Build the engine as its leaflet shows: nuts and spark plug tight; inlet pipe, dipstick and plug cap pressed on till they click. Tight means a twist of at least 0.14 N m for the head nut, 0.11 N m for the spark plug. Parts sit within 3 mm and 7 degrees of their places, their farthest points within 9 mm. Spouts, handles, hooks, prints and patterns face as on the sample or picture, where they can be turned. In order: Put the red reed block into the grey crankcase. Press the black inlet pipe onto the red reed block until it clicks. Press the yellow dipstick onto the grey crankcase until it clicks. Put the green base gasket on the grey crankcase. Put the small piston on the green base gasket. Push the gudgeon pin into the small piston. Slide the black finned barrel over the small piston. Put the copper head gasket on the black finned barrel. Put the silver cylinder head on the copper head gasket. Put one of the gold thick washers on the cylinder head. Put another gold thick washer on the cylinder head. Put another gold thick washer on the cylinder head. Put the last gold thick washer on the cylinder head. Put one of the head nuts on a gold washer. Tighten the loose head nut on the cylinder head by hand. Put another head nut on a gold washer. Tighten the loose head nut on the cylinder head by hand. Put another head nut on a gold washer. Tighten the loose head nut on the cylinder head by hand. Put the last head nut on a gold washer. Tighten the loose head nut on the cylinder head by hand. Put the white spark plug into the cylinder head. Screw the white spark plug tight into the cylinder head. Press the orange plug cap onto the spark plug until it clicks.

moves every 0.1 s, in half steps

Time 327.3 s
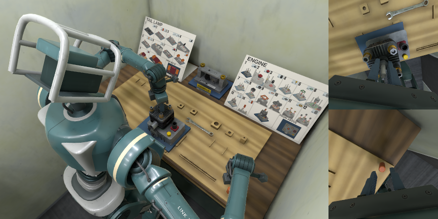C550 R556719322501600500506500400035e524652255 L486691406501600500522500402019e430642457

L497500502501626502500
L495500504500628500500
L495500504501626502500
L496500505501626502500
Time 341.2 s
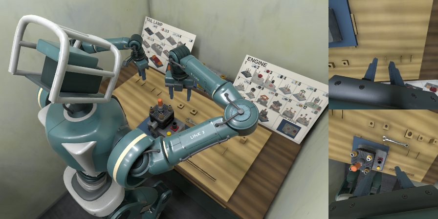C550 R510665397499600502598501481060e548617334 L459694466500600500447500585030e383644468

R572520473
R539522486
R516514495
R504504499499500498500
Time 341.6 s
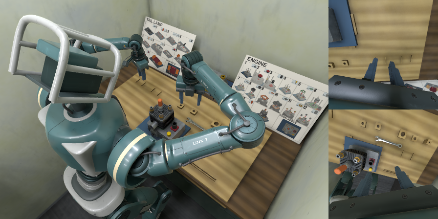C550 R518668394500600501598501481060e550620326 L459694466500600500447500585030e383644468

hold
hold
hold
hold
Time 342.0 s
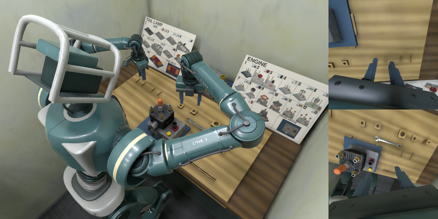C550 R518668394500600501598500481060e550620326 L459694466500600500447500585030e383644468

hold
hold
hold
hold
